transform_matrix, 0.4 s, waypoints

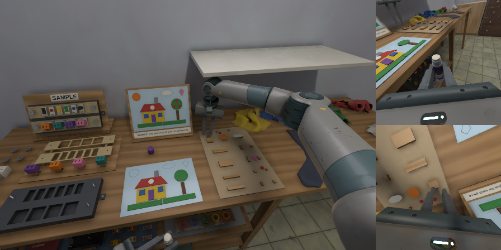R 732 -247 842, -1 1 -100, 52 85 0, 24. L 320 1 775, 42 -80 -42, -88 -47 0, 27. Base. Head -12 39. Camera 139 -18 1406, 76 -16 -63, -21 -98 0
right matrix: -0.855 0.519 -0.009 0.732 0.519 0.855 0.008 -0.247 0.012 0.002 -1.000 0.842; gripper: 0.024
left matrix: 0.199 -0.884 0.424 0.320 -0.373 -0.468 -0.801 0.001 0.906 0.001 -0.423 0.775; gripper: 0.027
base: 0.000 0.000 0.000
head: -0.208 0.680

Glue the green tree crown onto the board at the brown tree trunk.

right matrix: -0.813 0.582 -0.004 0.766 0.582 0.813 -0.001 -0.277 0.002 -0.003 -1.000 0.839
left matrix: 0.198 -0.884 0.423 0.321 -0.374 -0.468 -0.801 0.002 0.906 0.001 -0.423 0.775; gripper: 0.000
